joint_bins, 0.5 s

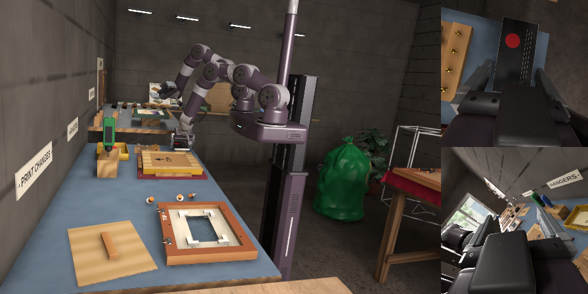R joints 42 49 4 101 -100 -102 63, 474 -271 1206, 45 88 11, 73 -30 -62, 93. L joints -51 62 15 78 -72 -24 40, 347 -304 914, 2 -63 -78, -100 -3 0, 94. Torso joints 820. Base. Camera 604 1358 1310, -27 -94 -22, -96 26 10

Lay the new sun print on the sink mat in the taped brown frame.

128 128 128 128 128 128 128 252 128 128 129 128 131 129 127 203 128 128 128 128
